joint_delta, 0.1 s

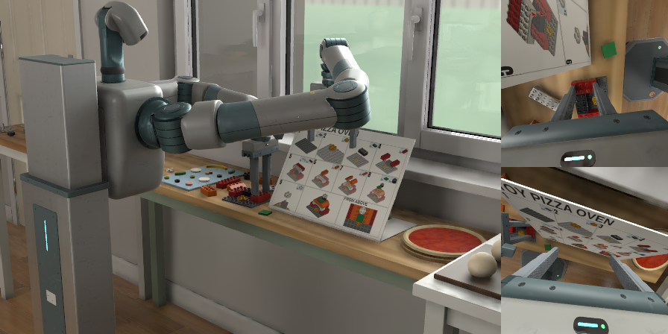R joints 107 60 -86 107 -76 105 -139, 542 -374 242, 0 0 -100, 13 -99 0, 128. L joints 89 2 -94 95 89 -86 6, 516 -117 44, 0 -1 -100, -100 -5 0, 43. Torso joints 559. Base. Camera -1018 -1534 692, 70 67 -26, 69 -72 0

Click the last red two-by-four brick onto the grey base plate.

R499499499496499500497500 L485498489494485510497500 B500500500
